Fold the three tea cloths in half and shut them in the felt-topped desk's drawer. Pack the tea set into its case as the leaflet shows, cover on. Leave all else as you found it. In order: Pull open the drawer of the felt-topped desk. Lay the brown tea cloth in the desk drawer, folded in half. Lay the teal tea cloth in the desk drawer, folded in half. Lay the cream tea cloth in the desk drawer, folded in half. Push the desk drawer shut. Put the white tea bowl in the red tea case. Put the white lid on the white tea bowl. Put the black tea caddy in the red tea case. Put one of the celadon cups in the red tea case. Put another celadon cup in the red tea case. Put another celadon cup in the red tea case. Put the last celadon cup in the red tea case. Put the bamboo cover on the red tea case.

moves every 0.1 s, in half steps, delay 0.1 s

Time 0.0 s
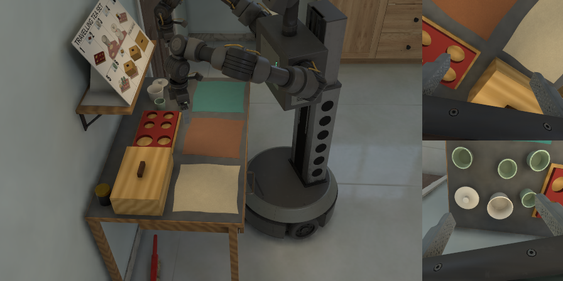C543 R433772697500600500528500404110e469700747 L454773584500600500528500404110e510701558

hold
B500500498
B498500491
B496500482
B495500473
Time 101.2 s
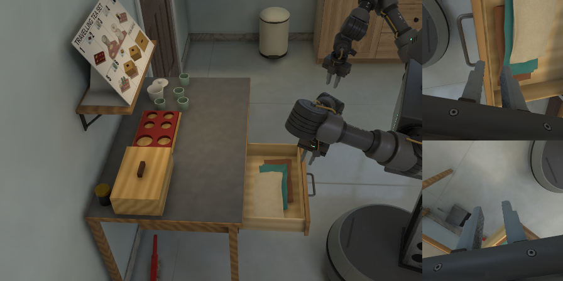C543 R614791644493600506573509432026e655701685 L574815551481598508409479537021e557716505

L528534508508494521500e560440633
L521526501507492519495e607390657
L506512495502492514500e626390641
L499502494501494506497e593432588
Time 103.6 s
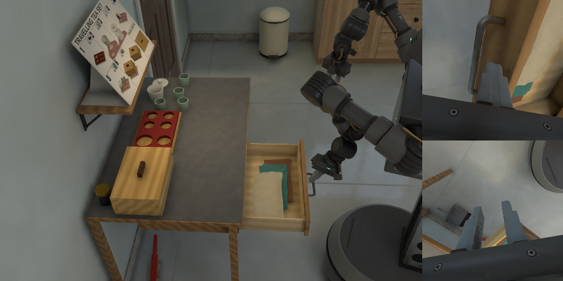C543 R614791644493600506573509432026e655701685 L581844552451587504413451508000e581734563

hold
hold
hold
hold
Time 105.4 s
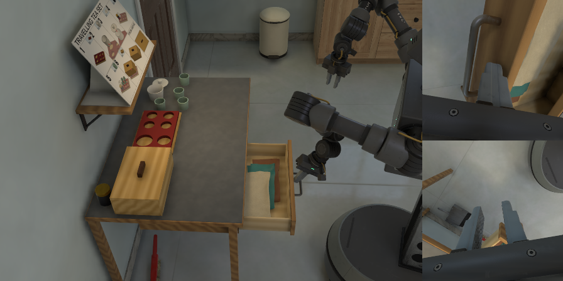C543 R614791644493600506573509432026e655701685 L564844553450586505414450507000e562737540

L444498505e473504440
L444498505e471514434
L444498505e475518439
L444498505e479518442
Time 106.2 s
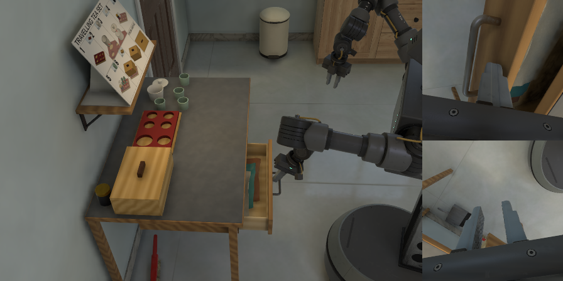C543 R614791644493600506573509432026e655701685 L541844555450586505414450507000e552742514

L447500505e491524462
L444498505e492520466
L444498505
L446498504
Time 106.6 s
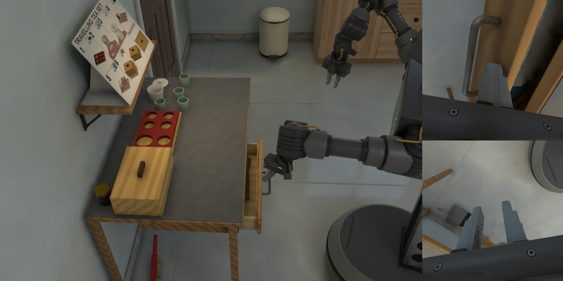C543 R614791644493600506573509432026e655701685 L532844556450587505414450507000e551745508

L451498504
L455498504
L461500503
L468500502
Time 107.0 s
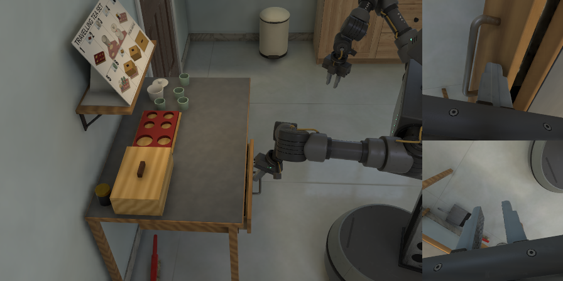C543 R614791644493600506573509432026e655701685 L522844557450586505414450507000e550746505

L475500503
L479500501
L483500502
L487500502
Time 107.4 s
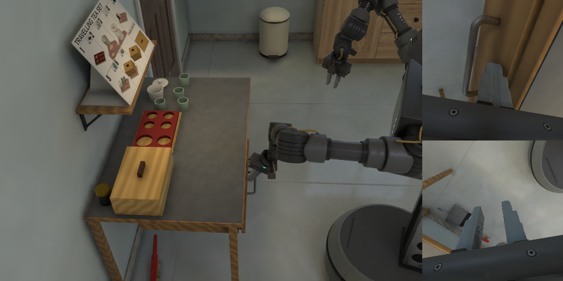C543 R614791644493600506573509432026e655701685 L518844557450586505414450507000e550747505

L491500500
L494500501
hold
hold
R498500501502496499540 L498494501
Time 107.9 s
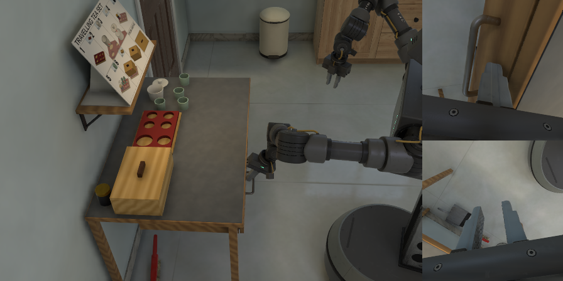C543 R614791644493600506573509432026e655701685 L517844557450586505414450507000e550747504

R496500502503492501540 L504488500
R494500505505486502540 L513476498498500501500
R493500508507480501540 L522468496498502501500e503470501
R491500509511474499537 L526458490496506500500e504462494
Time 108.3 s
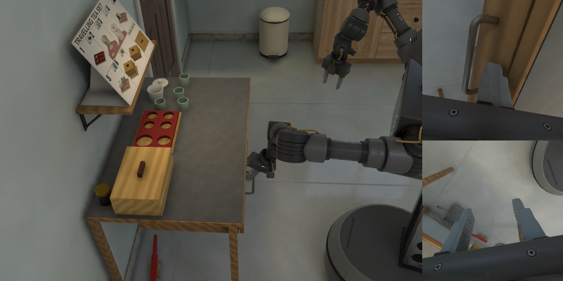C543 R613791645492599508577511438067e654701685 L518841557450586504414450508000e550743504

R489500510513468500500 L525452483496510500500e505454482
R487498511514464502500 L523446474491516500500
R487498511514464502500 L519442466489522501500
R486498511514464502500e493482481 L519438462487526502500
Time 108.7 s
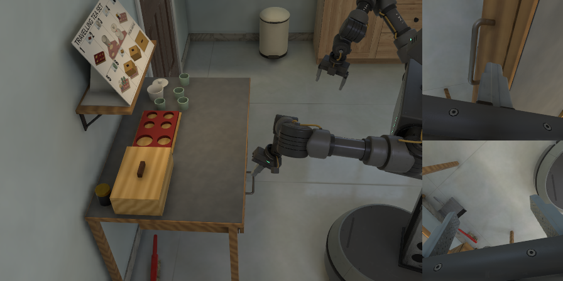C543 R611791647489598515589516458098e652700682 L523831553450586505415450517000e551734499

R486500511514464502500e497474475 L517440461487528502500
R486498511514464502500e499478479 L516440459487528502500
R487498511514464502500 L516440459487528502500
R486498511514464502500 L517444461487528502500
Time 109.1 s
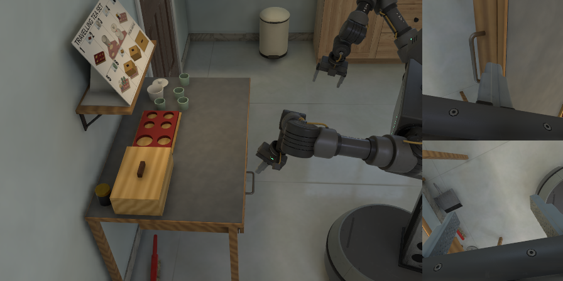C543 R608791649485597520596520480098e651696679 L526820546450586507420451535000e553727491

R486498511514464502500 L515450466487528500500
R485498510513466500500 L512458470485530501500
R486500509513468500500 L508466472485532501500
R486500509513468500500 L508474474483534502500
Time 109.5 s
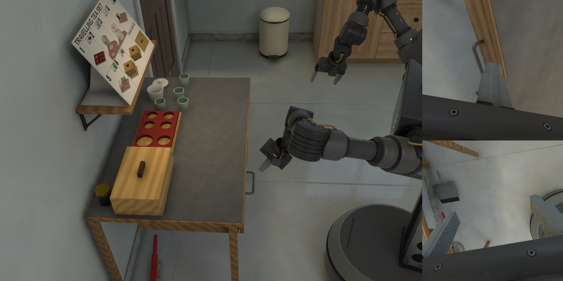C543 R605790651478594525598521506098e650696678 L529810539450586509430454554000e557719481

R486498509514468502500 L507478477484536503500e516482464
R486498509512468503500 L507480479484536503500
R488498508512468501500 L507480479483536502500
R486498509512468501500 L509482478483536502500
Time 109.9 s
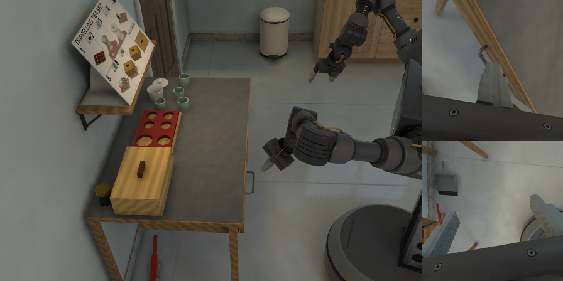C543 R602790653471592528593520532098e650697679 L530805534452587512449461576000e561716471

R486498509513468500500 L507480479483536502500
R486500509512470503500e505504506 L507482479485536501500
R488500508512470503500 L507480479486536502500
R488498508512468501500 L507480479484536503500
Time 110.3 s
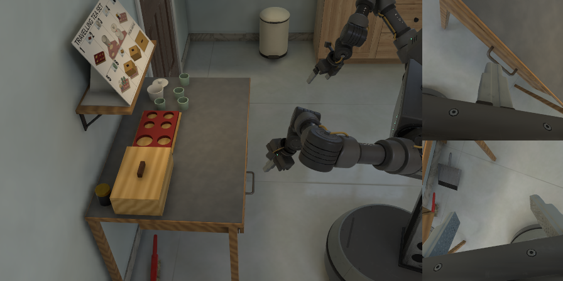C543 R599790655464589528583517553098e650698681 L532801530454588514470470591000e564715464

R488498508513468500500 L507480479484534503500
R486500509512468501500 L507480479483536502500
R486500509512468501500 L507482479483536502500e517490472
R486498507512470501500 L507480477483536502500e520488473
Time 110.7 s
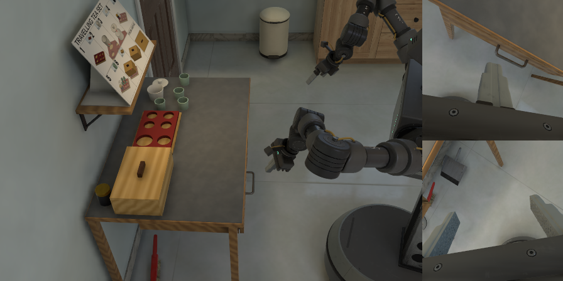C543 R597790657458586527569512571098e652701684 L533797525456589515495481598000e567713458

R487498506512470503500 L509480478483534502500
R487498506512468503500 L508480476485536501500
R487498506512468501500 L507482479486536502500
R490500507512472501500 L506482480486532502500
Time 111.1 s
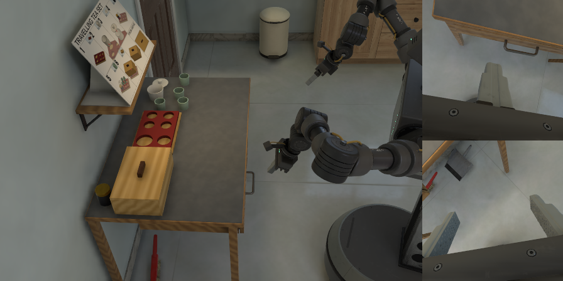C543 R594790658452584525555507584098e654704687 L535793521459590515516491598000e570712453

R490500507510476502500 L507486483486526502500
R494500505507482501500 L503488488489520501500
R495500503504488500500 L503492492494514501500
hold
